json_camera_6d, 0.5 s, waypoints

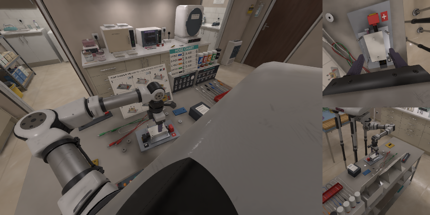R -23 95 603, 0 72 69, 40 63 -66, 72. Base. Camera 596, 0 -72 -69
{"arm": {"position": [-0.023, 0.095, 0.603], "rotation": [0.915, -0.280, 0.290, 0.403, 0.633, -0.661], "gripper": 0.072}, "base": [0.000, 0.000, 0.000]}

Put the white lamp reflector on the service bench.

{"arm": {"position": [-0.023, 0.136, 0.643], "rotation": [0.915, -0.279, 0.290, 0.403, 0.632, -0.662], "gripper": 0.072}, "base": [0.000, 0.000, 0.000]}
